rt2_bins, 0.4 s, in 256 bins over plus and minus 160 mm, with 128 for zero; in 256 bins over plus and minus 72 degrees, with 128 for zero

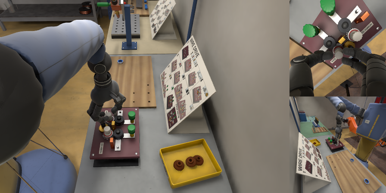R 601 -190 104, 0 0 -100, -91 -41 0, 23, tips 0 -24 158, 15 22 160, -15 22 160. Base. Camera 590 -725 730, 21 67 -71, 96 -29 1

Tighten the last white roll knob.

0 127 129 128 129 127 201 216 128 128 128 128 128 128 128 128 128 128 128 128
